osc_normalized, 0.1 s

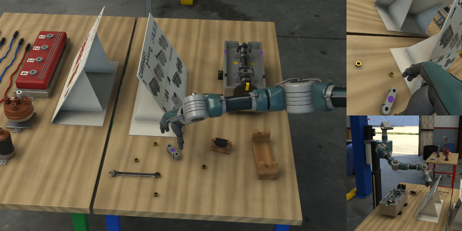R 717 -363 80, 1 -1 -100, 59 -81 1, 83, tips 15 -2 125, 24 96 126, 7 95 126, -10 40 66, -21 39 60. Base. Camera 628 987 1308, 5 -77 -64, -100 -6 0

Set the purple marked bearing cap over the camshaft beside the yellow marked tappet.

[0.000, 0.003, -0.029, 0.000, 0.000, 0.000, -0.71, 0.000, 0.000, 0.000, 0.000, 0.000, 0.000, 0.000, 0.000, 0.000, 0.000, 0.000, 0.000, 0.000, 0.000, 0.000, 0.000, 0.000, 0.000]
